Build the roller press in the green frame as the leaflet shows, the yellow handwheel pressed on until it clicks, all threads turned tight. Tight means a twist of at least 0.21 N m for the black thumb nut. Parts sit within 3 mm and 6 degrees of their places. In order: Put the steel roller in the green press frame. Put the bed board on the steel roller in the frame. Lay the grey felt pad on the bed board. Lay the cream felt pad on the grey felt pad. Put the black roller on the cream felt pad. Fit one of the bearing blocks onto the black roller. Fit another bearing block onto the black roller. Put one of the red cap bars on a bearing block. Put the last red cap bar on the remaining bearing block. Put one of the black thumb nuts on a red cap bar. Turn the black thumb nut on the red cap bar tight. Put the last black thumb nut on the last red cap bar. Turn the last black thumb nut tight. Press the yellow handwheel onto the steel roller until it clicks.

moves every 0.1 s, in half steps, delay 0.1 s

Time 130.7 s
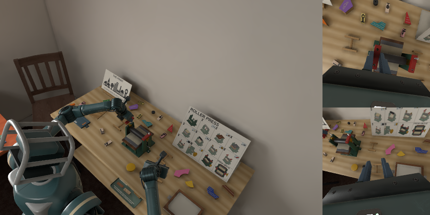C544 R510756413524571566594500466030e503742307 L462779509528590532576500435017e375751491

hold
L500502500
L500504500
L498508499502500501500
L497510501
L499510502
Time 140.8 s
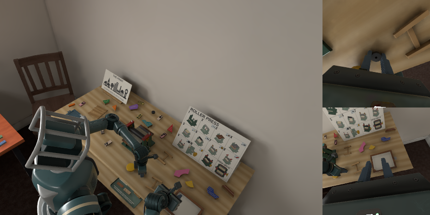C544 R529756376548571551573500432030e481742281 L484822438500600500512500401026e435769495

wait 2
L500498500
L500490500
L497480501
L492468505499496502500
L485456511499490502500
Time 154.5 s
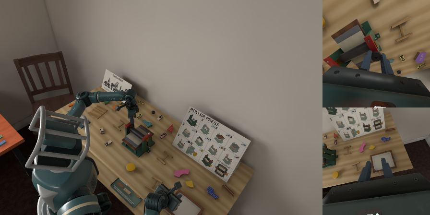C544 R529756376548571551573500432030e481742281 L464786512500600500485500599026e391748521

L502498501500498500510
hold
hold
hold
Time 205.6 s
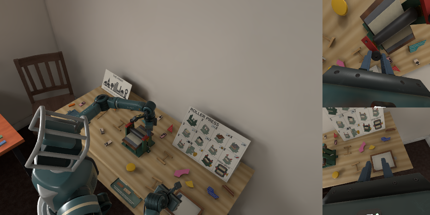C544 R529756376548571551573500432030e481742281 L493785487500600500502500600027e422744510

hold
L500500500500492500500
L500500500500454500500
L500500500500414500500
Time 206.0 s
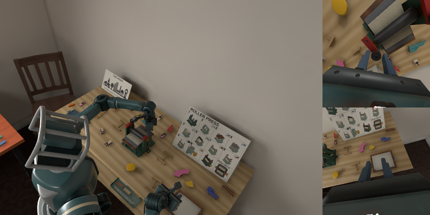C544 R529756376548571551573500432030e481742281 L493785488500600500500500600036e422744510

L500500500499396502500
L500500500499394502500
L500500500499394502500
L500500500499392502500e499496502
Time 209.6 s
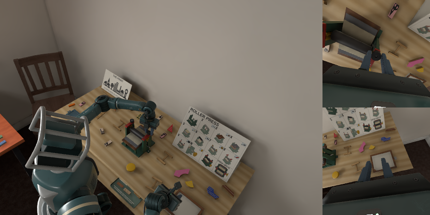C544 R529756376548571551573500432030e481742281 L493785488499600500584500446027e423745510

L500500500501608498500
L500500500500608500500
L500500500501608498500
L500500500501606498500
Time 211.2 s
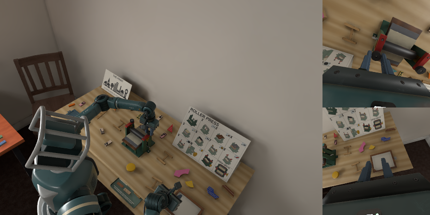C544 R529756376548571551573500432030e481742281 L493785487500600500423500564027e422744510

L500498500501608498500
L500498500501600498500
L500498500501562498500
hold
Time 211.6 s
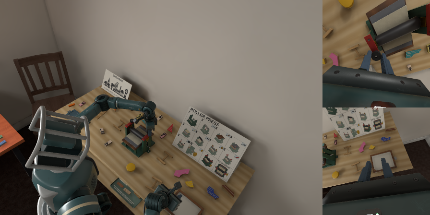C544 R529756376548571551573500432030e481742281 L493785487500600500491500600027e422744510

hold
L502498501500500500500
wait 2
L500498500500500500510
L500498500500500500509
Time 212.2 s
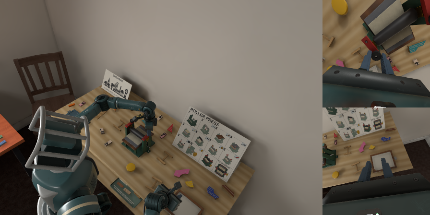C544 R529756376548571551573500432030e481742281 L493785487500600500501500600027e422744510

hold
hold
L500502500500492500500
L500502500500454500500
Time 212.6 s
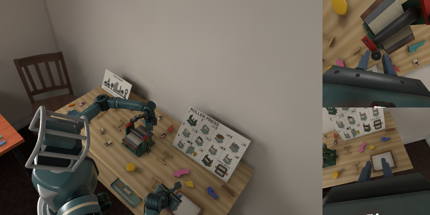C544 R529756376548571551573500432030e481742281 L493785488500600500501500600036e422744510

L500500500500414500500
L500500500499398502500e499496502
L500500500497394501500
L500500500498394499500
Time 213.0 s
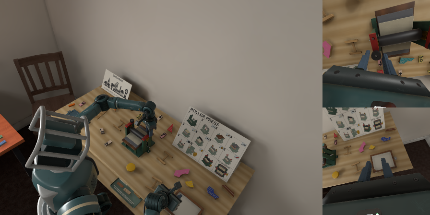C544 R529756376548571551573500432030e481742281 L493785488500600500449500586036e422744510

L500500500499394502500
L500500500499394502500
L500500500499392502500
L500500500499392502500
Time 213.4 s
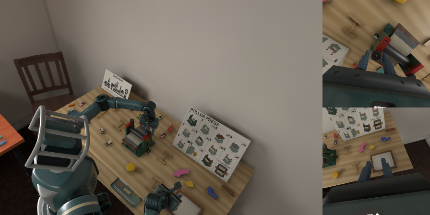C544 R529756376548571551573500432030e481742281 L493785488500600500403500522036e422744510

L500500500499394502500
L500502500500394500500
L500500500500392500500
L500500500499394502500
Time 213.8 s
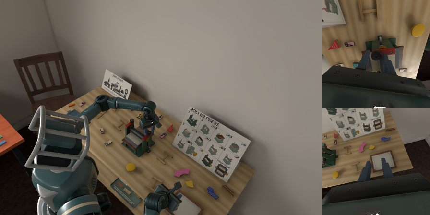C544 R529756376548571551573500432030e481742281 L493785488500600500417500444036e422744510

L500500500499394502500
L500500500500392500500
L500498500500394500500
L500500500499394502500e499494502
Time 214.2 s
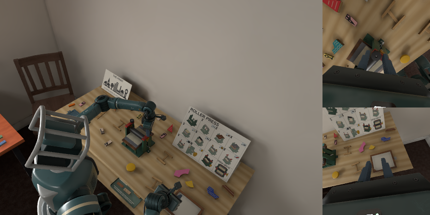C544 R529756376548571551573500432030e481742281 L493785488500600500484500401036e422745510

L500500500499394502500
L502500501500392500500
L500500500500394500500
L500500500499394502500
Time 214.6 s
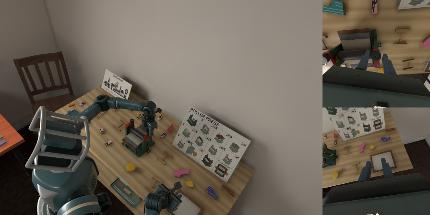C544 R529756376548571551573500432030e481742281 L493785488500600500561500421036e422744510

L500500500497394501500
L500500500497394501500
L500500500499392502500
L500500500499392502500
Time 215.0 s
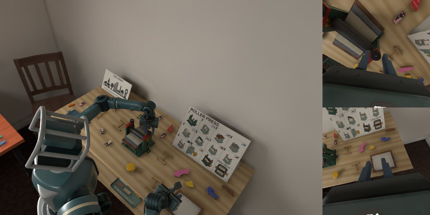C544 R529756376548571551573500432030e481742281 L493785488500600499599499490036e422745510

L500500500499400502486
L500500500500438500500
hold
L500500500500498500500
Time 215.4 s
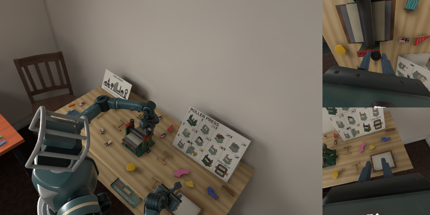C544 R529756376548571551573500432030e481742281 L493785488500600500584500554027e422745510

L500500500500508500500
L500500500500546500500
L500500500500586500500
L500500500501602498500
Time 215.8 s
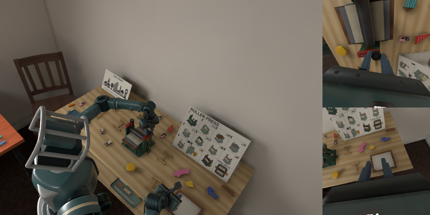C544 R529756376548571551573500432030e481742281 L493785488500600499591500542026e422745510

L500500500501606498500
L500500500501606498500
L500500500501608498500
L500500500501608496500
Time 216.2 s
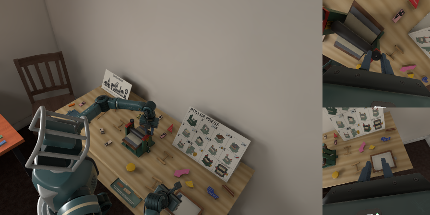C544 R529756376548571551573500432030e481742281 L493785488500600499594500465026e423745510

L500500500501606496500
L500500500501606498500
L500500500500608500500
L500500500501608498500
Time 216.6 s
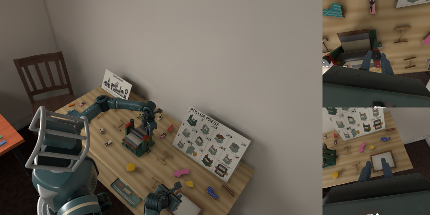C544 R529756376548571551573500432030e481742281 L493785487500600500538500408026e422745510

L500500500501606498500
L500500500501606498500
L500500500501608498500
L500500500501608498500e499492502
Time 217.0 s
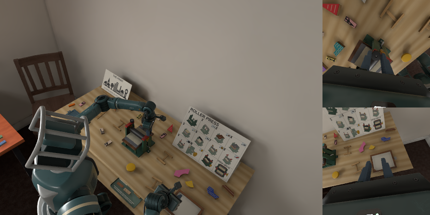C544 R529756376548571551573500432030e481742281 L493785487501600500459500409026e422745510

L500500500500606500500
L499500502502606501500
L499500502503608499500
L499500502501608498500
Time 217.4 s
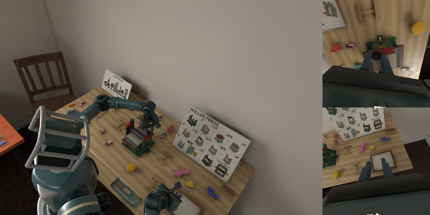C544 R529756376548571551573500432030e481742281 L493785487500600499405500468025e422744510

L500500500501608498500
L500500500501606498500
L502500501501606498500
L502500501501608498500
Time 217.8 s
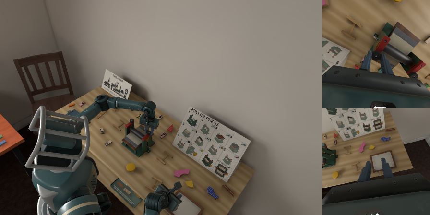C544 R529756376548571551573500432030e481742281 L493785487500600500412500547025e422744510

L502500501501608496500
L500498500500608496500
L500498500501598498500
L500498500500560500500
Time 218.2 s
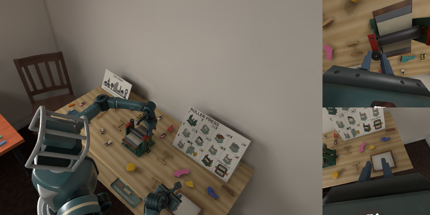C544 R529756376548571551573500432030e481742281 L493785487500600500474500597025e422744510

L502498501500522500500
hold
hold
L500498500500498500511
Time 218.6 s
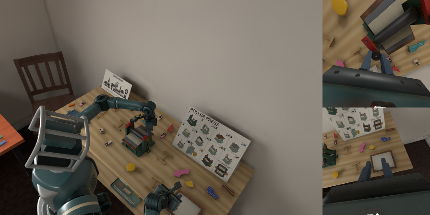C544 R529756376548571551573500432030e481742281 L493785487500600500501500600025e422744510

hold
L500500500500500500500
hold
L500502500500492500500
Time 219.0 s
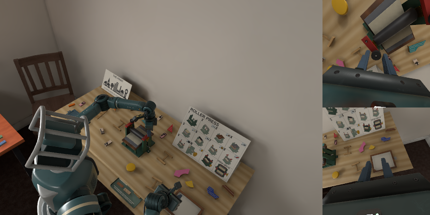C544 R529756376548571551573500432030e481742281 L493785488500600500501500600036e422744510

L500502500500452500500
L500500500499410502500
L500500500499392502500
L500500500499388502500
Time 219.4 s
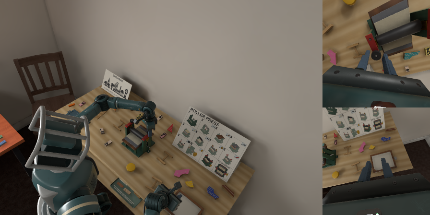C544 R529756376548571551573500432030e481742281 L493785488500600500466500594036e422744510

L500500500500388500500
L500500500500388500500e499496502
L500500500497388501500
L500500500497386501500
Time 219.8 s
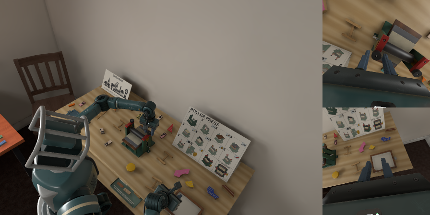C544 R529756376548571551573500432030e481742281 L493785488500600500407500536036e422744510

L500500500499388502500
L500500500499388502500
L500500500500388500500
L500500500500388500500
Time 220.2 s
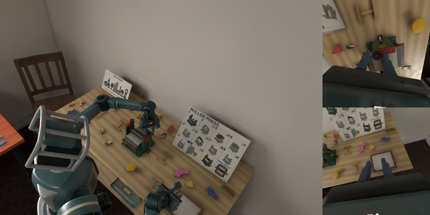C544 R529756376548571551573500432030e481742281 L493785488500600499412500453036e422744510

L500500500499386502500
L500500500499388502500
L500500500499388502500
L500500500499388502500
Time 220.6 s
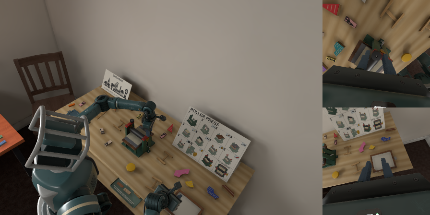C544 R529756376548571551573500432030e481742281 L493785488500600500478500402036e423745510

L500500500500388500500
L500500500500388500500
L500500500499388502500e499494502
L500500500499386502500
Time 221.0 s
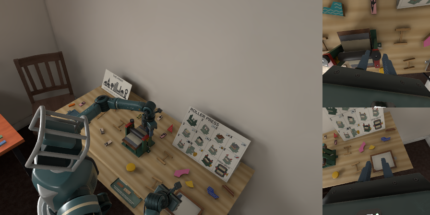C544 R529756376548571551573500432030e481742281 L493785488501600500559500419036e422745510

L500498500499386502500
L500500500499388502500
L500502500500388500500
L500500500500388500500
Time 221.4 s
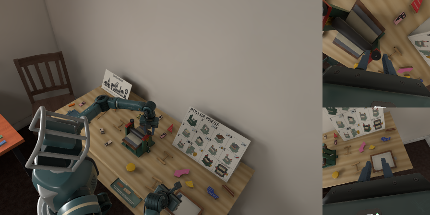C544 R529756376548571551573500432030e481742281 L493785488500600500600500492036e423745510

L500500500497386501500
L500500500497394501486
L500500500499434502500
hold
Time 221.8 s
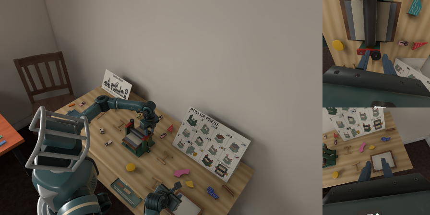C544 R529756376548571551573500432030e481742281 L493785488501600499572500569035e422745510

hold
L500500500500508500500
L500500500501546498496
L500500500501580498500
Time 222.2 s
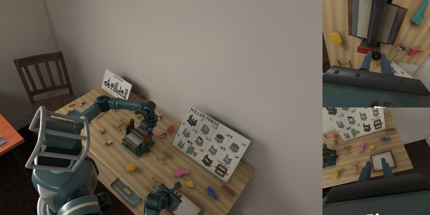C544 R529756376548571551573500432030e481742281 L493785487500600499567500574026e423745510

L500500500501558498500
L500500500501520498500
hold
hold
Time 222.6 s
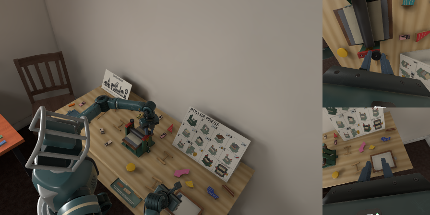C544 R529756376548571551573500432030e481742281 L493785487500600499590500544025e422745510

L500500500502546501500
L500500500503592499500
L500500500501606498500
L500500500501608498500
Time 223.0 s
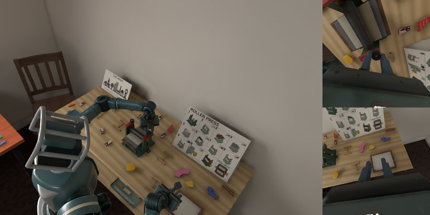C544 R529756376548571551573500432030e481742281 L493785487500600500599500511025e423745510

L500500500501608498500
L500500500501608498500
L500500500501610496500
L500500500500608496500
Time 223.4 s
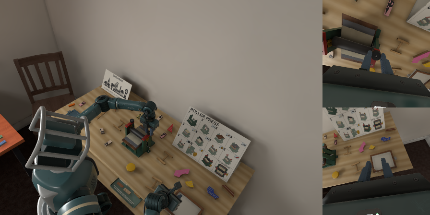C544 R529756376548571551573500432030e481742281 L493785487499600500575500434025e423745510

L500500500499608497500
L500500500501608498500
L500498500501608498500
L500498500501608498500
